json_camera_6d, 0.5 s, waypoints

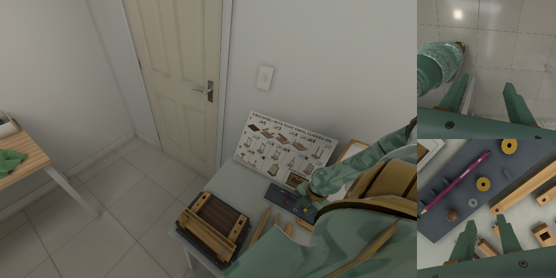R 391 292 697, 1 74 67, 48 59 -66, 32. L -515 326 230, 1 75 66, -71 -46 53, 54. Base. Head -35 42. Camera 764, 0 -74 -67
{"right": {"position": [0.391, 0.292, 0.697], "rotation": [0.879, -0.324, 0.350, 0.477, 0.585, -0.656], "gripper": 0.032}, "left": {"position": [-0.515, 0.326, 0.230], "rotation": [-0.704, 0.475, -0.528, -0.710, -0.464, 0.529], "gripper": 0.054}, "base": [0.000, 0.000, 0.000], "head": [-0.610, 0.733]}

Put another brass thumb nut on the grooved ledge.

{"right": {"position": [0.437, 0.297, 0.730], "rotation": [0.906, -0.285, 0.313, 0.423, 0.604, -0.676], "gripper": 0.035}, "left": {"position": [-0.515, 0.326, 0.230], "rotation": [-0.704, 0.475, -0.528, -0.710, -0.464, 0.529], "gripper": 0.054}, "base": [0.000, 0.000, 0.000], "head": [-0.609, 0.733]}
